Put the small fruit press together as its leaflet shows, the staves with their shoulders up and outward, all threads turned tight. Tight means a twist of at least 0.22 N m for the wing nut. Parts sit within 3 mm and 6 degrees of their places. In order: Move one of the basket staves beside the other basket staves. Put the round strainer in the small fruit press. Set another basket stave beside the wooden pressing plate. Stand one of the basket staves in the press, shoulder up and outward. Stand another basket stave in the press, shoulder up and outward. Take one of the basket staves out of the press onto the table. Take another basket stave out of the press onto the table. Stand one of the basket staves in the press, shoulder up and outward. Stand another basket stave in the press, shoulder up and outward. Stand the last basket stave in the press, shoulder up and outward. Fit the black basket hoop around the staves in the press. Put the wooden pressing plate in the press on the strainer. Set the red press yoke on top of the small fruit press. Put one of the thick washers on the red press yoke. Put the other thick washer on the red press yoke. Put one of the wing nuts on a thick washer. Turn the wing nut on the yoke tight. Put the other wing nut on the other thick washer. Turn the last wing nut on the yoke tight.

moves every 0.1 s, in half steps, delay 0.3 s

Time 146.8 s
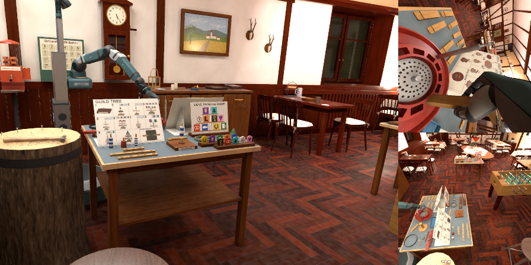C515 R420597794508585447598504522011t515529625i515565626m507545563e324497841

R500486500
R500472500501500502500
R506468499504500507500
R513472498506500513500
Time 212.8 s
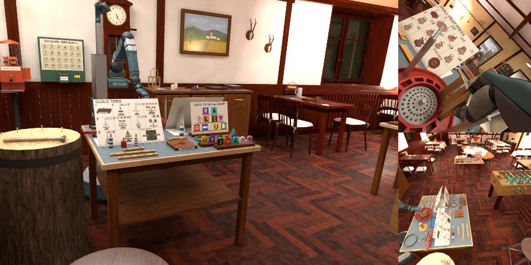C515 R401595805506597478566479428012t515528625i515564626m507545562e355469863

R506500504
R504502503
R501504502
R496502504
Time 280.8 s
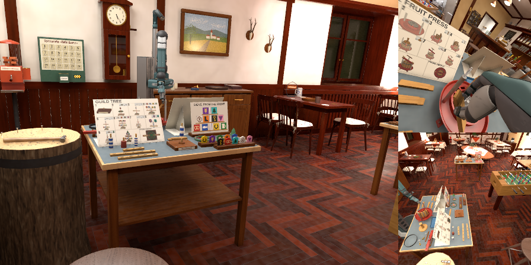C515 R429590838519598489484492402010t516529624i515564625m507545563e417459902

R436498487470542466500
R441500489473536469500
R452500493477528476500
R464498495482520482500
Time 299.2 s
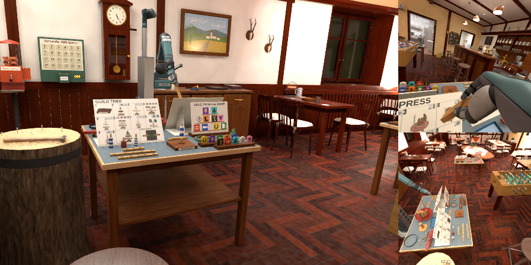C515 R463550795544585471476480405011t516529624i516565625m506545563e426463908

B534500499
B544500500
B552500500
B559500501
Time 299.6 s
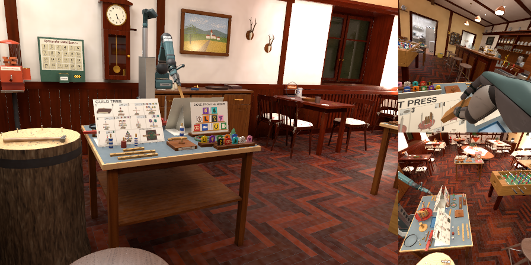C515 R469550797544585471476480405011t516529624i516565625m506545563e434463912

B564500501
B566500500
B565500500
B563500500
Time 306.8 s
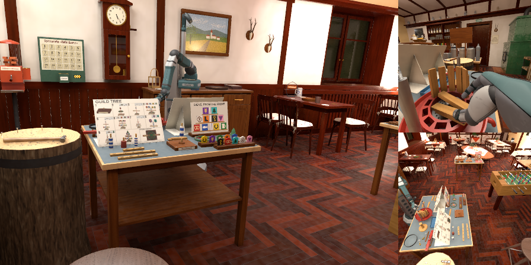C515 R417607833519570431410485460018t515524624i515570625m507544575e447496915

hold
R538488508508490507500
R575476517514478515500
R601466524519470520500
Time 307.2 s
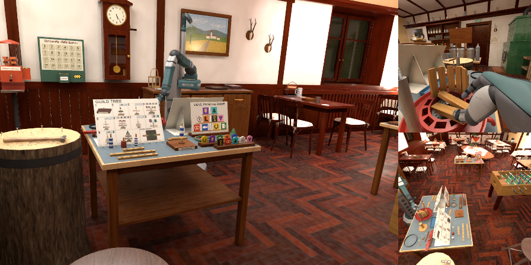C515 R417607833519570431410485459018t515524624i515570625m507544575e447496915

R613464529522466522500t500499500i500501500
R618462536523462524500
R621460541521460525500
R620460548520458526500
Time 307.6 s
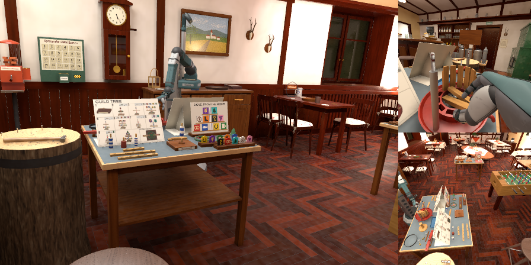C515 R433602838521579442420480443018t515524624i515570625m507544575e457485918

R619460551520456528500
R618458553520454528500
R616456550521452530500
R619454533520446531500
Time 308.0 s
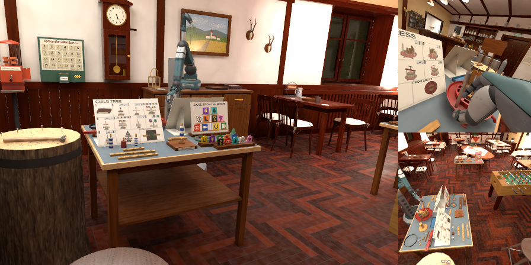C515 R456594849517590461445476420019t515523624i515571625m507544575e469470925

R618454509518442531500
R619456479518442531500
R620454454515442530500
R619456443512444530500
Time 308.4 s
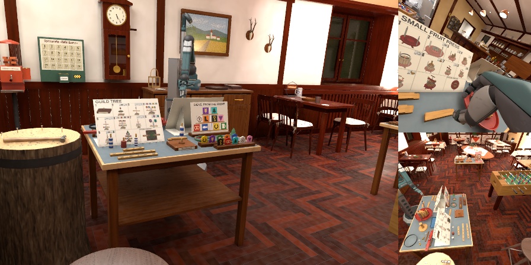C515 R479585858507597478483480404019t515523624i515571625m507544575e480459936

R621458443510446529500
R626460447508448525500
R626460453506448526500
R627462460505448524500
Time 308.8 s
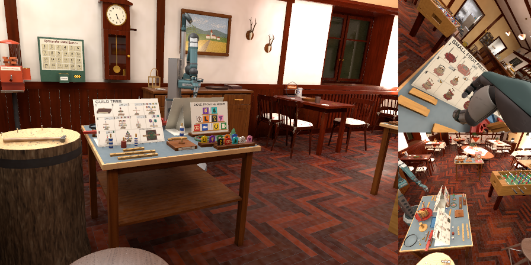C515 R502576850490599488528491404019t515523624i515571625m507544575e490458938

R624464466504452522500
R608468476503458519500
R588476483501466515500
R552486492502482508500
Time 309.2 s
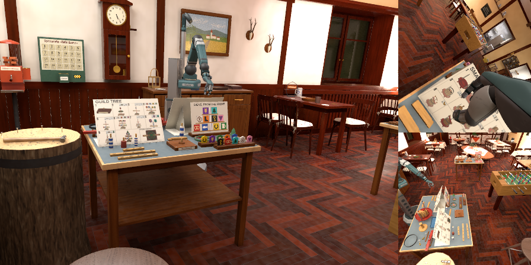C515 R527568841476596486562504422019t515523624i515571625m507544575e500462935

R520496499501494502500
hold
hold
hold
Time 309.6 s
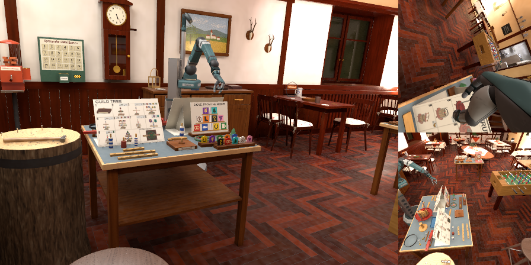C515 R542563837470594482576512436019t515523624i515571625m507544575e504465933

hold
B500500503
B500500512
B500500526
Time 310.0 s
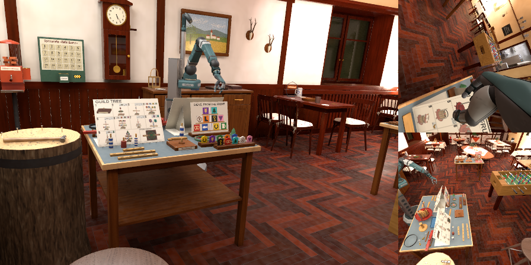C515 R542563838471594481576511436019t515523624i515571625m507544575e504465933

R503500501 B500500539
B500500551
B500500560
R501498502 B500500569
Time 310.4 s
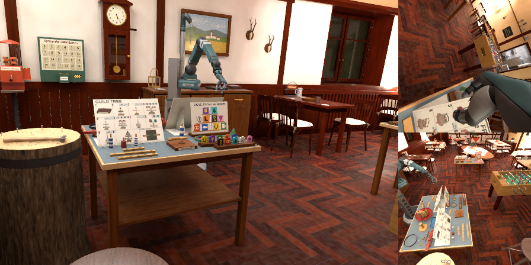C515 R550563842472594480579511440019t515523624i515571625m507544575e508465936

B500500573
B500500576
B500500576
B500500573
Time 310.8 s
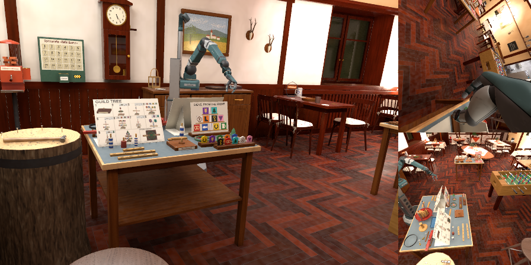C515 R576563860476594475589511456019t515523624i515571625m507544575e518465945

B500500567
B500500560
B500500551
R500500500 B500500539
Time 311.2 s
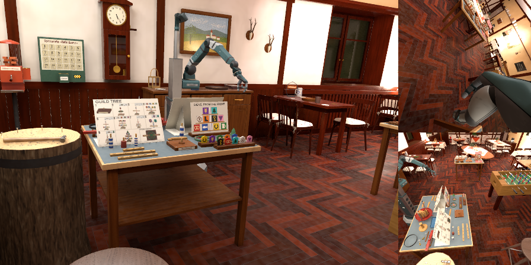C515 R602563887482594470597511476019t515523624i515571625m507544575e526465957

R499500498 B500500526
B500500513
R499500498 B498500503
B494500499
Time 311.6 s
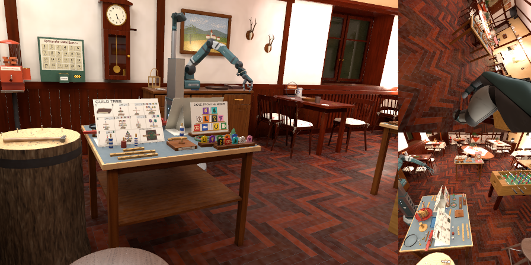C515 R615563907486594468599511490019t515523624i515571625m507544575e529465965

B489500499
B484500500
B478500500
B473500500
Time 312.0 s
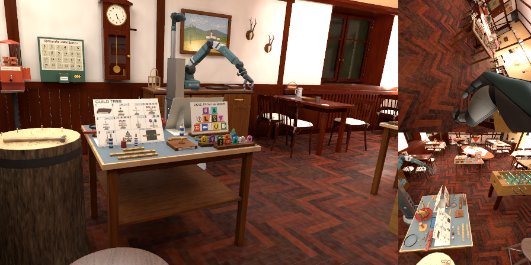C515 R614563908487594468599511491019t515523624i515571625m507544575e527465964

B468500499
B464500499
B459500499
B454500500
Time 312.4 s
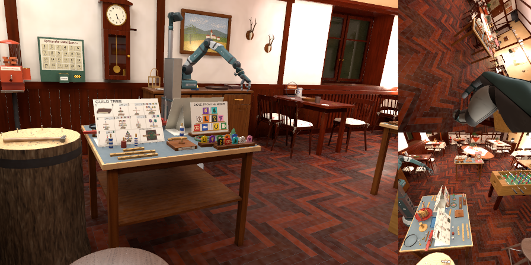C515 R605563903487594468599511491019t515523624i515571625m507544575e517465959

B450500500
B446500500
B442500500
B439500500
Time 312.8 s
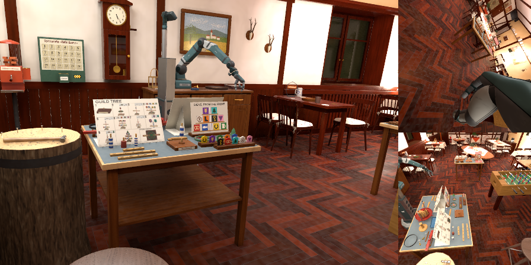C515 R589563895487594468599511491019t515523624i515571625m507544575e500465950

B436500499
B434500499
B431500499
B429500500
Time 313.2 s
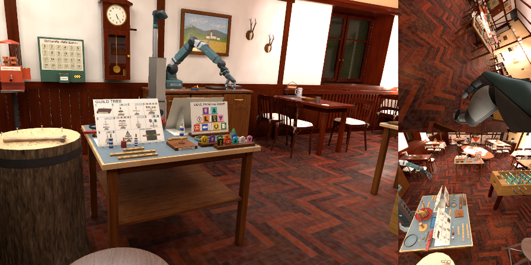C515 R566563883487594468599511491019t515523624i515571625m507544575e477465938

B427500500
B426500499
B425500499
B425500499
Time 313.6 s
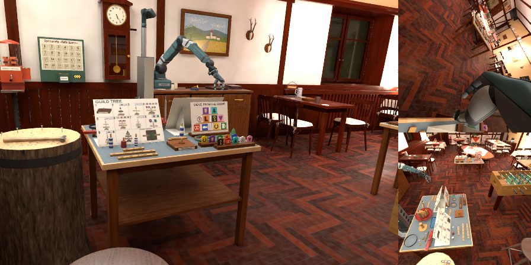C515 R539563869487594468599511491019t515523624i515571625m507544575e449465924

B425500500
B425500500
B426500499
B427500499
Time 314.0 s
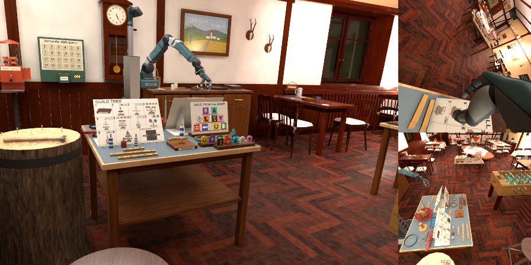C515 R510563855487594468599511491019t515523624i515571625m507544575e420465910

B428500499
B430500500
B432500500
B435500500
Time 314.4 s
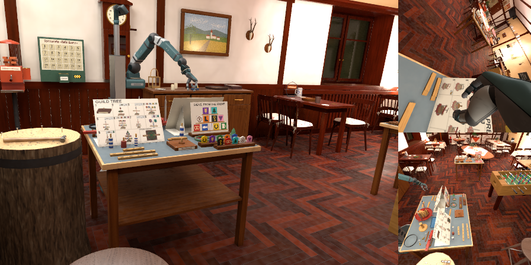C515 R481563840487594468599511491019t515523624i515571625m507544575e392465895

B437500499
B441500499
B445500500
B448500500
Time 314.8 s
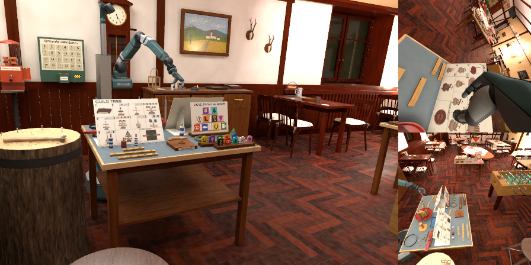C515 R455563827487594468599511491019t515523624i515571625m507544575e366465883

B452500500
B457500499
B461500499
B465500500
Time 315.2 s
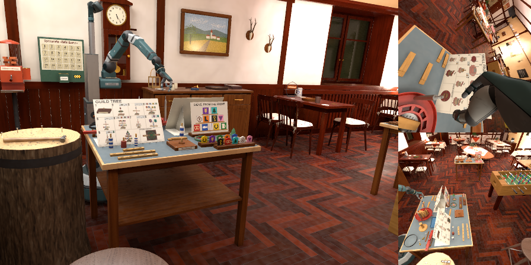C515 R434563816487594468599511490019t515523624i515571625m507544575e346465872

B470500500
B476500500
B481500500
B486500500
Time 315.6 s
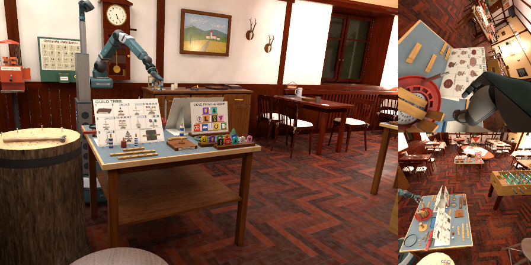C515 R419563809487594468599511490019t515523624i515571625m507544575e332465866

B491500500
hold
hold
hold
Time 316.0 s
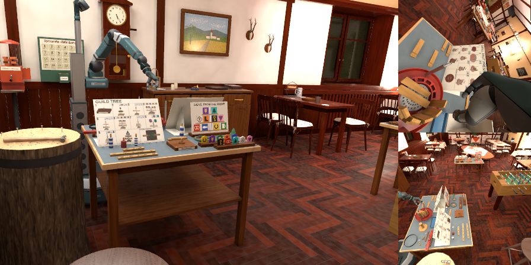C515 R412563805487594468599511490019t515523624i515571625m507544575e326465863

R510520493
R520542486
R531566480
R532580480
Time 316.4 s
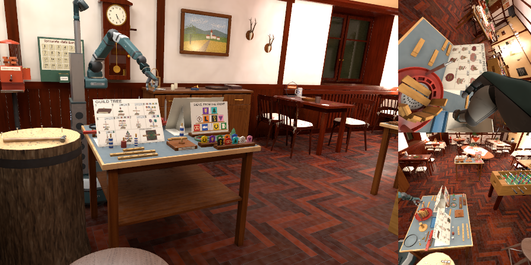C515 R412564805487594468599511490019t515523624i515571625m507544575e327466862

R523590484
R513594491499502498500
R501596502
R489596510499500498500
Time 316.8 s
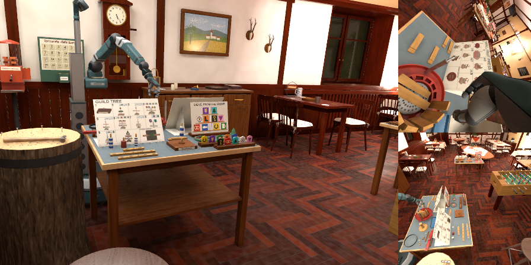C515 R418579801486594468599512490019t515523624i515571625m507544575e336477856

R478588518
R470578521
R476556519
R484534512
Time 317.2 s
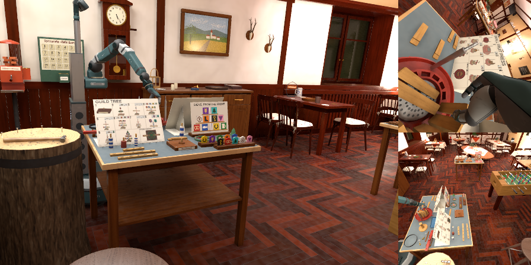C515 R418599802486594469599511490019t515523624i515571625m507544575e341487853

R490518507
R494510505
hold
R498502501
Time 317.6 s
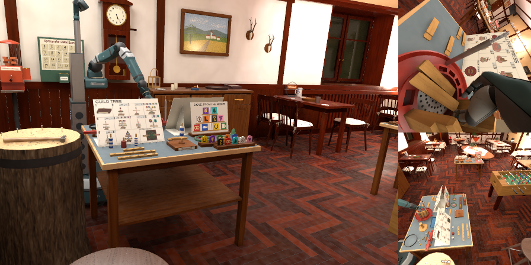C515 R413610805487594468599510490019t515523624i515571625m507544575e342490852

hold
R500500500
hold
hold
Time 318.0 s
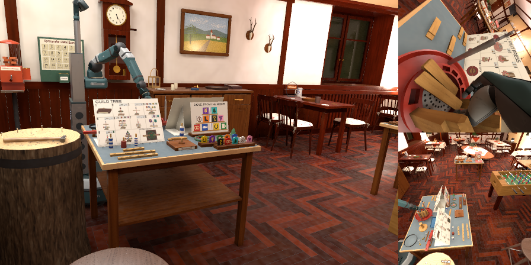C515 R412611805487594468599510490019t515523624i515571625m507544575e343490852

hold
R502502499499500498500
R503506501498500496500
R504510503498500496500
